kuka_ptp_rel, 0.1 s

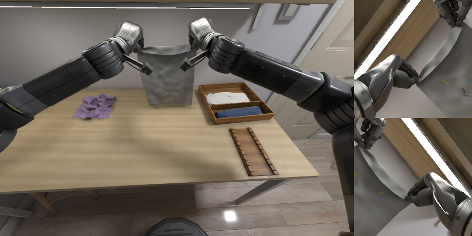R joints 106 36 -81 96 13 -50 60, 712 -96 353, 84 0 -54, 50 35 79, 0, tips 15 36 126, 22 48 125, 4 48 126, -13 47 122, -27 49 109. L joints 101 37 -75 97 12 -50 56, 712 110 343, 84 0 -54, -51 34 -79, 0, tips 16 -37 125, 22 -50 126, 4 -48 126, -12 -47 121, -28 -48 109. Torso joints 175. Base. Head -3 36. Camera 170 -4 496, 69 -4 -72, -5 -100 1

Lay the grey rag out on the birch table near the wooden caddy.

R: PTP_REL {A1 -0.62, A2 -0.80, A3 -0.02, A4 -1.92, A5 -0.51, A6 1.21, A7 -0.12}
L: PTP_REL {A1 -0.62, A2 -0.69, A3 0.06, A4 -1.60, A5 -0.72, A6 0.83, A7 0.08}
